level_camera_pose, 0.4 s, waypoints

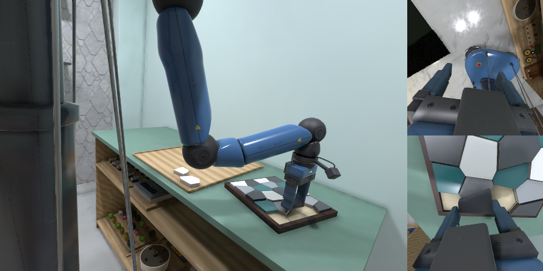R 314 312 582, -1 100 0, 78 1 63, 70. L -532 315 731, 0 100 0, 100 0 6, 94. Base. Camera 1133, 2 23 97, 99 -11 0
R579578395499600500578501563070 L367579433500600500600500506094 B500500500

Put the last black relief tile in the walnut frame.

R583578392500600500575500566060
